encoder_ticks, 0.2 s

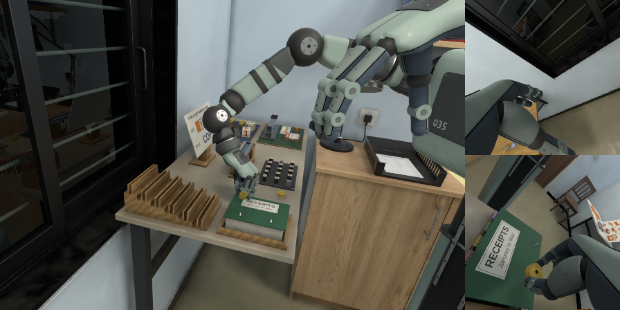R joints 105 11 5 63 -39 -66 -108, 501 -166 923, 0 1 -100, -69 73 0, 9, tips 13 25 104, 13 55 106, 5 37 52, -8 36 47. L joints 155 45 55 108 70 -14 -30, 493 242 1245, 0 0 -100, -100 0 0, 81, tips 13 10 103, 18 -89 104, 3 -89 105, -11 -90 102. Torso joints 805. Base. Camera 661 472 1315, -17 -90 -40, -98 15 8
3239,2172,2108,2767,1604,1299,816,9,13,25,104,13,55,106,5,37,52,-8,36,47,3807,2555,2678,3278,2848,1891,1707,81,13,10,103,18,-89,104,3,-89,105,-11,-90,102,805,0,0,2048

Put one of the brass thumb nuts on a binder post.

3180,2115,2126,2649,1575,1176,748,0,15,39,100,15,41,100,5,38,53,-8,36,47,3807,2555,2678,3279,2848,1891,1708,81,13,10,103,18,-89,104,3,-89,105,-11,-90,102,805,0,0,2048
